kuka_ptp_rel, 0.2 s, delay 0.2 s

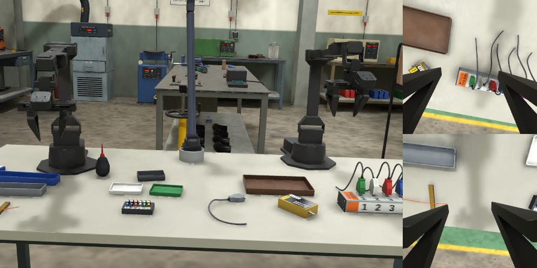R joints 1 -4 99 0 85 0, 396 -464 199, -1 -1 -100, -3 100 -1, 50. L joints 7 -5 88 0 99 8, 381 429 269, -2 1 -100, -1 100 1, 66. Camera 1576 -231 508, -96 16 -24, 16 99 4

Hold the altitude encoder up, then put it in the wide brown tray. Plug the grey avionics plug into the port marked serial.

R: PTP_REL {A1 4.52, A2 -0.01, A3 0.21, A4 2.01, A5 -2.27, A6 -2.61}
L: PTP_REL {A1 1.68, A2 4.01, A3 -4.35, A4 0.76, A5 1.29, A6 4.59}
